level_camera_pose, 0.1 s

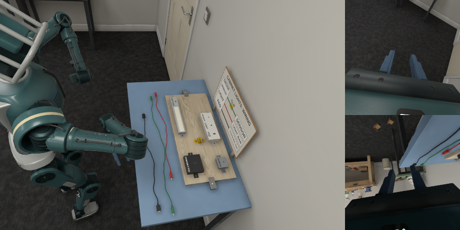R -106 1041 500, 41 64 -65, 84 1 54, 38. L -446 1038 1043, -41 64 65, 85 -1 53, 38. Base. Camera 1129, 10 79 61, 99 -13 0
R473760375541564435584501554038 L389760511459564565585499553038 B500500500

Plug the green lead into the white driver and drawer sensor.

L389759511459564565585499553038 B502499498
